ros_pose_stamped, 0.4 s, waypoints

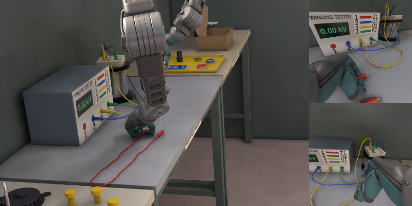R 130 -202 942, 14 46 -88, 95 -30 0, 12, tips 17 28 106, 17 67 108, 6 43 74, -10 40 66. L 106 74 776, -6 -49 -87, -99 14 -1, 1, tips 19 -34 105, 19 -57 107, 7 -44 67, -10 -41 59. Base. Camera -440 1615 1422, 29 -90 -31, -96 -28 -9
right_pose: {position: {x: 0.1304, y: -0.2016, z: 0.9425}, orientation: {x: -0.782, y: -0.573, z: -0.198, w: 0.147}}
right_gripper: {position: 0.0121}
right_thumb: {thumb_x: 0.0173, thumb_y: 0.0278, thumb_z: 0.1065}
right_index: {index_x: 0.0173, index_y: 0.0666, index_z: 0.1075}
right_middle: {middle_x: 0.0062, middle_y: 0.0432, middle_z: 0.0737}
right_ring: {ring_x: -0.0098, ring_y: 0.0401, ring_z: 0.0664}
left_pose: {position: {x: 0.1063, y: 0.0736, z: 0.7757}, orientation: {x: 0.633, y: -0.730, z: 0.173, w: 0.190}}
left_gripper: {position: 0.0010}
left_thumb: {thumb_x: 0.0185, thumb_y: -0.0344, thumb_z: 0.1055}
left_index: {index_x: 0.0186, index_y: -0.0567, index_z: 0.1071}
left_middle: {middle_x: 0.0068, middle_y: -0.0441, middle_z: 0.0672}
left_ring: {ring_x: -0.0100, ring_y: -0.0407, ring_z: 0.0590}
base: {forward: 0.0000, left: 0.0000, turn_left: 0.000}

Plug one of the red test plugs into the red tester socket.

right_pose: {position: {x: 0.1302, y: -0.2019, z: 0.9426}, orientation: {x: -0.782, y: -0.573, z: -0.198, w: 0.147}}
right_gripper: {position: 0.0117}
right_thumb: {thumb_x: 0.0173, thumb_y: 0.0282, thumb_z: 0.1059}
right_index: {index_x: 0.0170, index_y: 0.0668, index_z: 0.1074}
right_middle: {middle_x: 0.0061, middle_y: 0.0437, middle_z: 0.0732}
right_ring: {ring_x: -0.0098, ring_y: 0.0401, ring_z: 0.0665}
left_pose: {position: {x: 0.1133, y: 0.0788, z: 0.8164}, orientation: {x: 0.670, y: -0.690, z: 0.180, w: 0.205}}
left_gripper: {position: 0.0002}
left_thumb: {thumb_x: 0.0188, thumb_y: -0.0405, thumb_z: 0.1032}
left_index: {index_x: 0.0201, index_y: -0.0500, index_z: 0.1044}
left_middle: {middle_x: 0.0068, middle_y: -0.0441, middle_z: 0.0632}
left_ring: {ring_x: -0.0099, ring_y: -0.0417, ring_z: 0.0566}
base: {forward: 0.0000, left: -0.0001, turn_left: 0.000}
